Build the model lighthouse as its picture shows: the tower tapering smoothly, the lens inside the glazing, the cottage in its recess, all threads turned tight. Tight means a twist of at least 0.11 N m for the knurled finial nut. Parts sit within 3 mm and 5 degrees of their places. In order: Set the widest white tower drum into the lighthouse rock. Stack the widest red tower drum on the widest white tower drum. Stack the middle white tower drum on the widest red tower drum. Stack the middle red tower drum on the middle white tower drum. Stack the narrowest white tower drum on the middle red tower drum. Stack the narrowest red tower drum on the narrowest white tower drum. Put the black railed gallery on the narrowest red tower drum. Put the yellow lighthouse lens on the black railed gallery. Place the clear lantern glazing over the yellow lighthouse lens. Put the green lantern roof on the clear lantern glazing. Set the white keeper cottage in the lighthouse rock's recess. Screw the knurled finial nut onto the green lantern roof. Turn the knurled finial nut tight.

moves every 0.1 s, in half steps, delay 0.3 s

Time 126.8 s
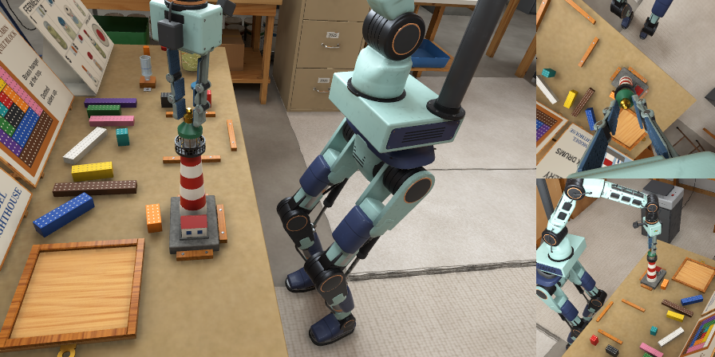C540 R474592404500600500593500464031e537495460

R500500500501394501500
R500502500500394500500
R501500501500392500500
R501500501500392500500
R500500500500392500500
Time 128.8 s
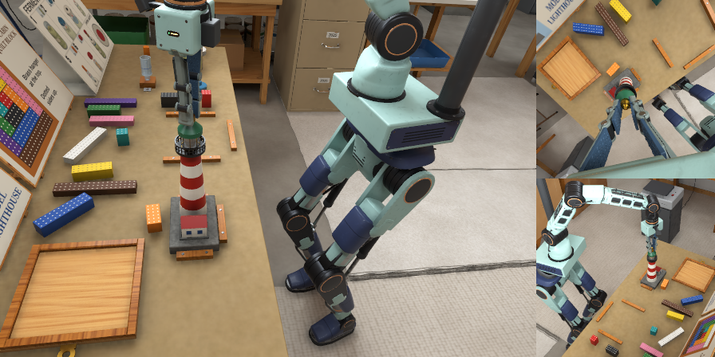C540 R474592404500600500543500590019e530497467

R500500500499608499500
R500500500500608500500
R501500499500608500500
R501500499500608500500
R501500499499608499500
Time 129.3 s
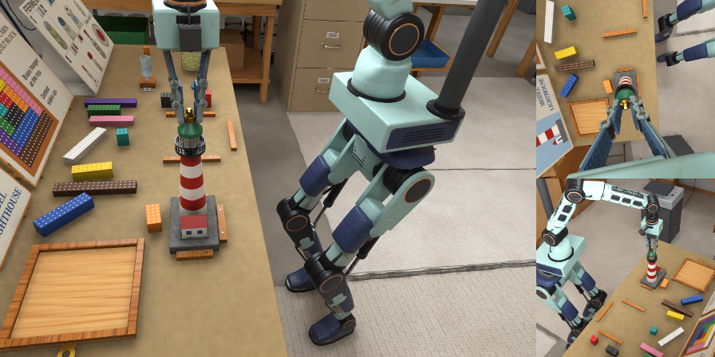C540 R474592404500600500598500519019e534496463

R501500499499608499500
R501500499499608499500
R501500499499608499500
R501500499499608499500
R501500499499608499500
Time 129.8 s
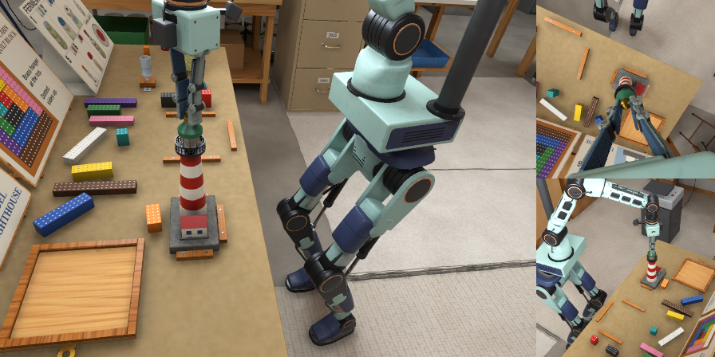C540 R474592404500600500567500425019e537495458

R501500499499606499500
R501500499497608500500
R501500499499608501500
R501500499500606500500
R501500499499608499500e506500492
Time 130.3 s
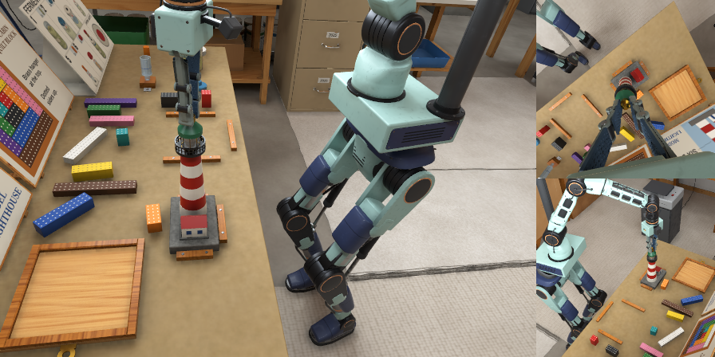C540 R474592404500600500470500405019e540495454

R501500499497610500500
R501500499499608499500
R501500499500608500500
R501500499500608500500
R501500499500608500500
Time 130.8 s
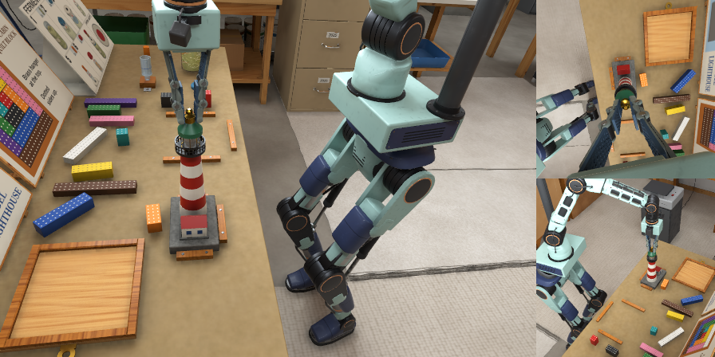C540 R474593404500600500401500487019e543495450

R501500499500600500500
R501500499500562500500
R501500499500520500500
hold
hold
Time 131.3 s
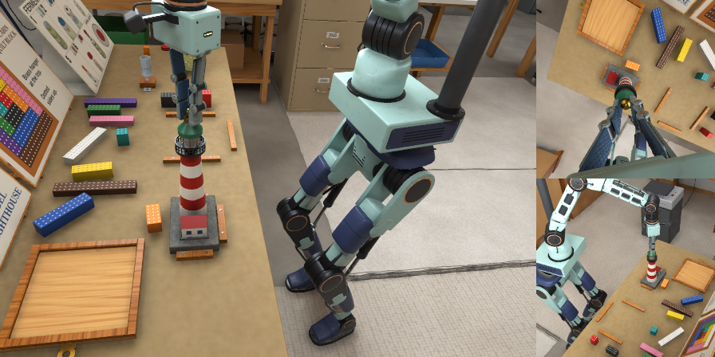C540 R474593404500600501426499567019e546495447

R501500499500498500512
R501500499500488500500
R501500499500450500500
R499500501500414500500
R499500501500398500500
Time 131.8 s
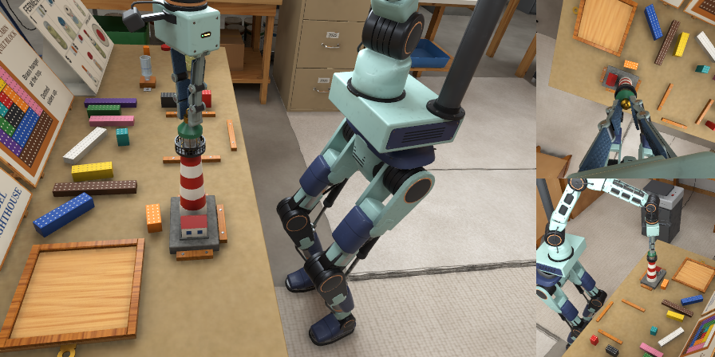C540 R474592404500600501428500569024e546495446

R499500501500394500500
R500500500500392500500
R499500501500394500500
R500500500500394500500
R500500500500394500500
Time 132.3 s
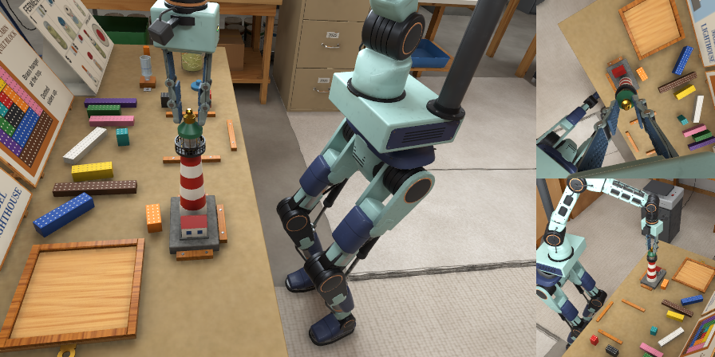C540 R474593404500600500400500491031e544495449

R500500500501394501500
R500500500501394501500
R500500500500394500500
R500500500500396500500
R499500501500394500500
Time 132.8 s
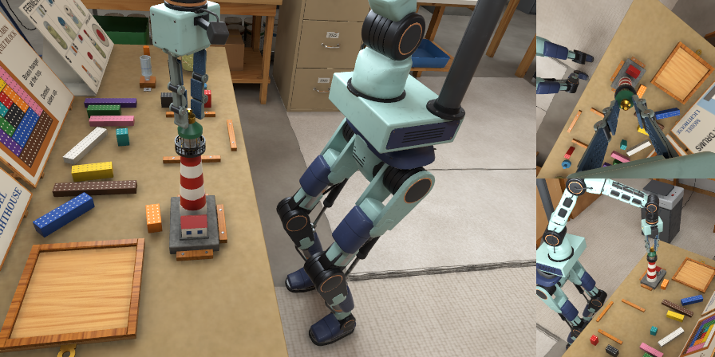C540 R474593404500600500455500411031e541495453

R500500500500394500500
R500500500501394501500
R500500500501394501500e485504519
R500500500500394500500
R499500501500394500500
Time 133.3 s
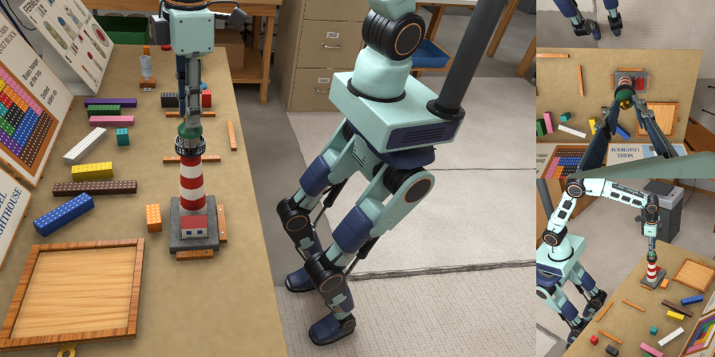C540 R474593404500600500553500415031e539495457

R500500500501394501500
R500500500501396501500
R500500500503394500500
R500500500501392499500
R500500500500394500500
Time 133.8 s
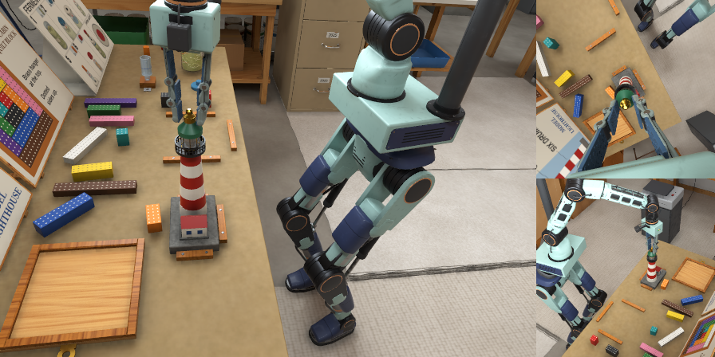C540 R474592404500600500600500499031e535496462

R500502500500394500500
R500500500500394500500
R500500500501394501500
R501500501501394501500
R500500500500402500469
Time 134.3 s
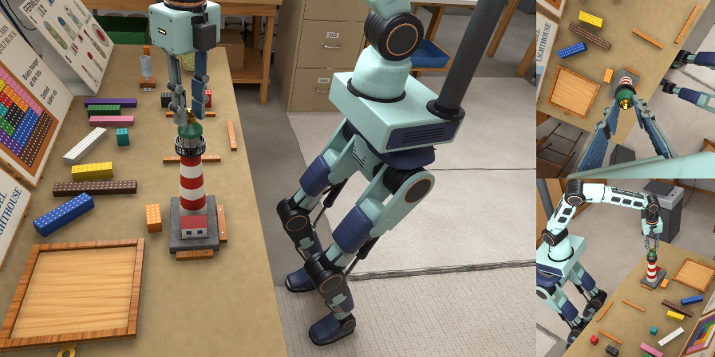C540 R474593404500600500553500585031e531497466

R500500500500436500500
R500500500500476500500
hold
hold
hold
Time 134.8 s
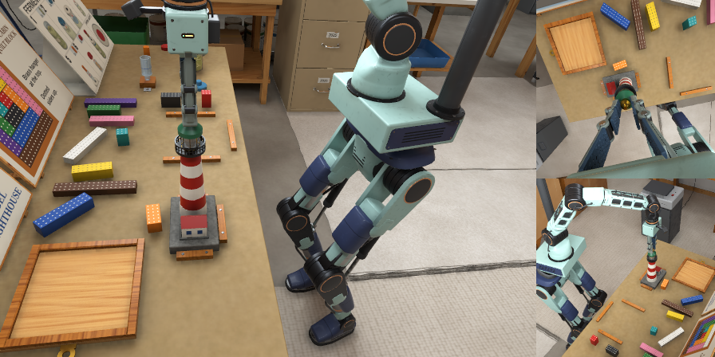C540 R474592404500600500477500597019e527499470

R500500500
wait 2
R500500500499544499500
R500500500499590499500
R500500500500606500500
R500500500500606500500
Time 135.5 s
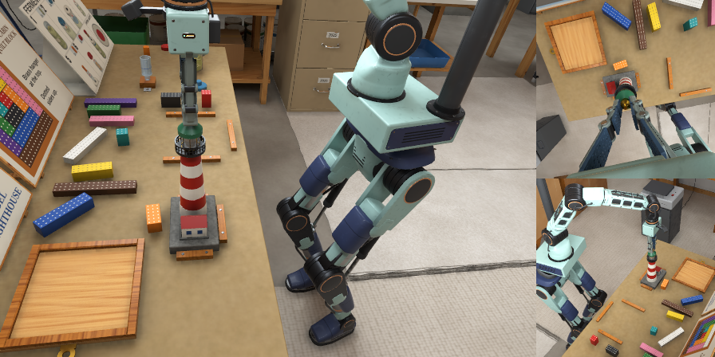C540 R474592404500600500490500599019e528499470

R500500500500606500500
R500500500500606500500
R500500500500606500500
R500500500500608500500
R500500500500606500500
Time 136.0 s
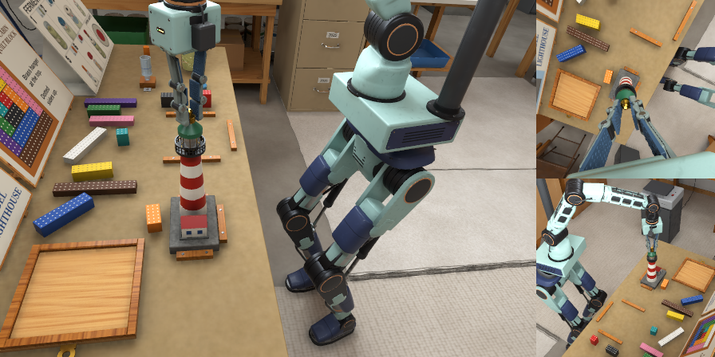C540 R474593404500600500573500569019e532497465

R500500500500602500500
R500500500500576500500
R500500500500550500500
R500500500499538499500
R501500499499536499500
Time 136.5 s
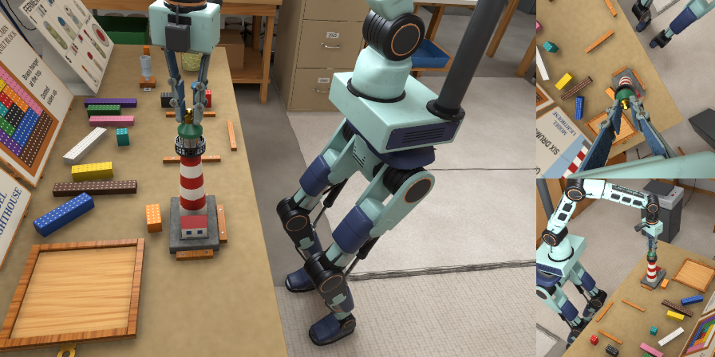C540 R474593404500600500598500479019e536496461

R501500499500536500500
R500500500500490500500
hold
hold
hold
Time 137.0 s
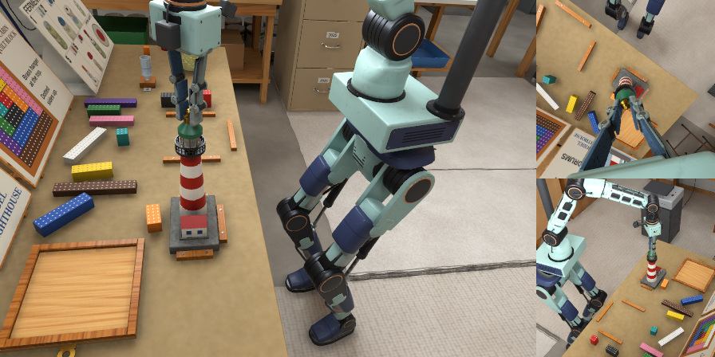C540 R474593404500600500586500449019e537495459

hold
R500500500500528500500
R500500500500558500500
R500500500500568500500
R500500500500570500500
R500500500500570500500
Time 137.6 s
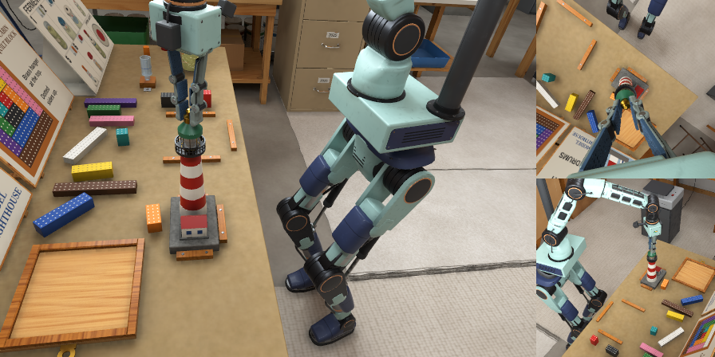C540 R474593404500600500583500445019e537495459

R500500500500568500500
R500500500500564500500
R500500500500558500500
R500500500500546500500
R500500500500536500500
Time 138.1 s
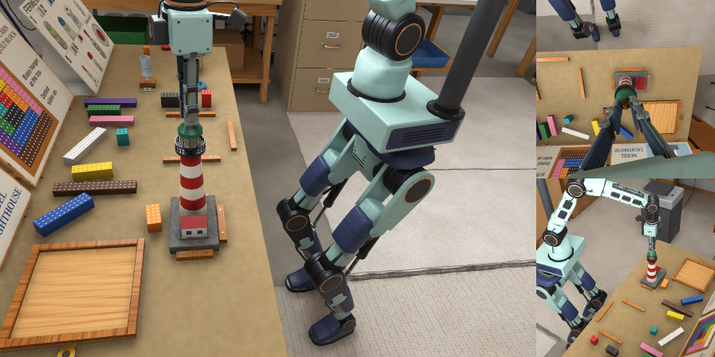C540 R474593404500600501533500406019e539495456

R500500500500520500500
hold
hold
R500500500500500500512
hold
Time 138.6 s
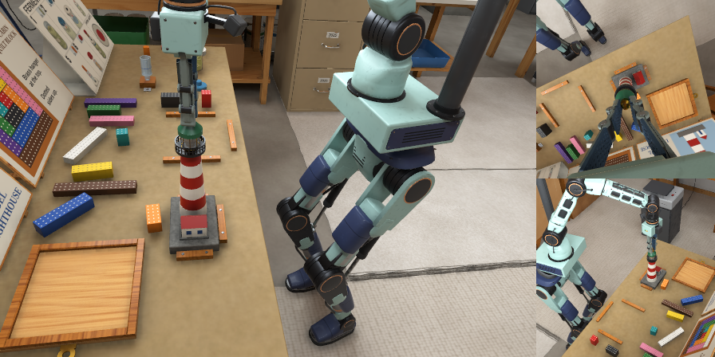C540 R474593404500600501502501400019e540495455

hold
hold
R500498500
R500484500
R501468499
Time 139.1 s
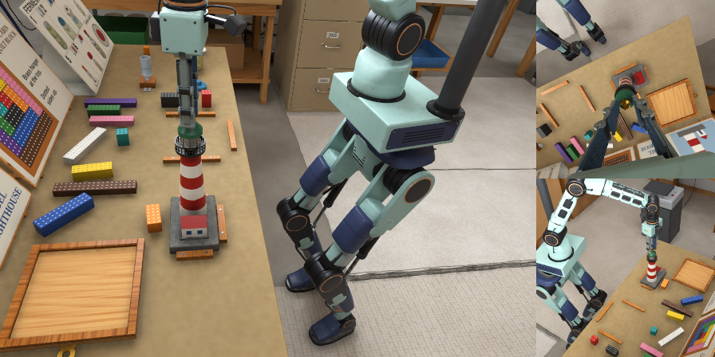C540 R474593404500600501501501400031e540495455

R501454499
R505448503500500500529
R519452515
R537458526
R550466535
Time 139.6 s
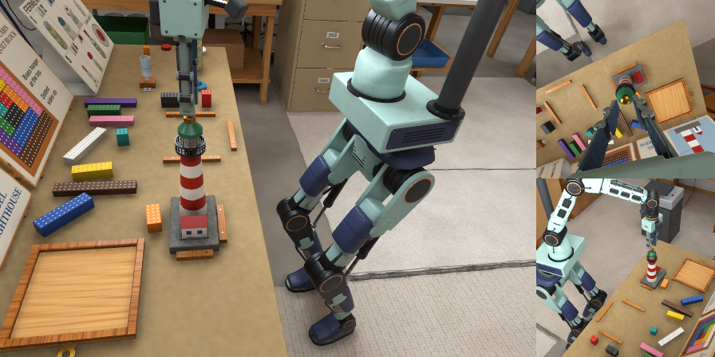C540 R474585404500600501502501400031e541494456

R556472539
R545480532
R529488520
R512494511
hold
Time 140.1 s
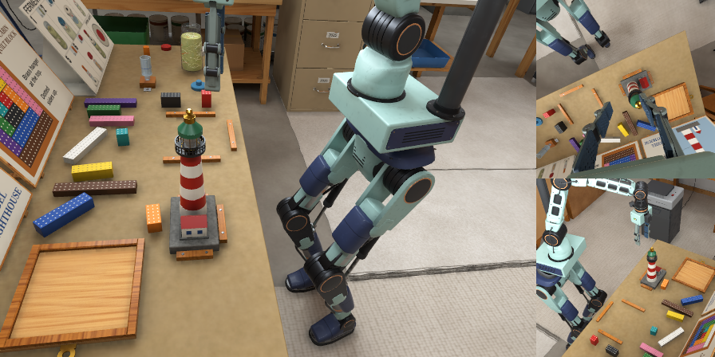C540 R486575412499600500502500400060e553488463

hold
hold
hold
hold
hold
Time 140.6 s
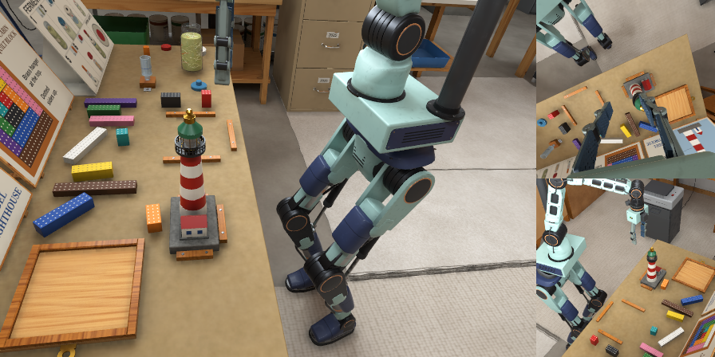C540 R488574414500600500501500400060e557486466

hold
hold
hold
hold
hold
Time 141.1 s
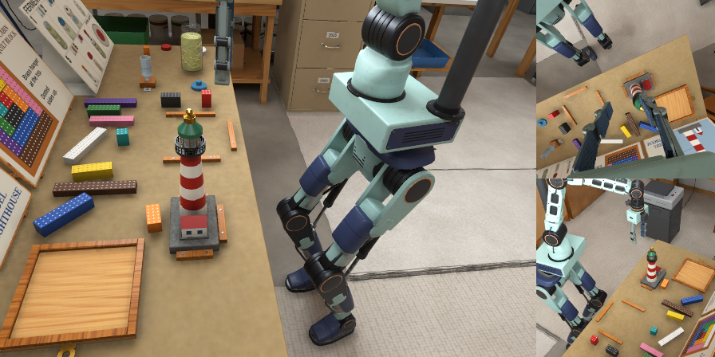C540 R488574414500600501501501400060e557486465

hold
hold
hold
hold
hold
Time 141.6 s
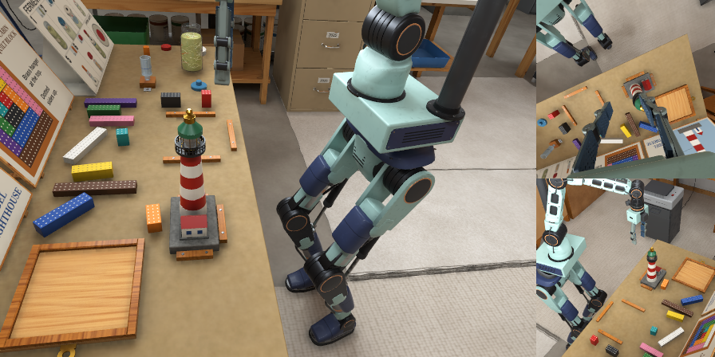C540 R488574414500600501501501400060e557486465

done
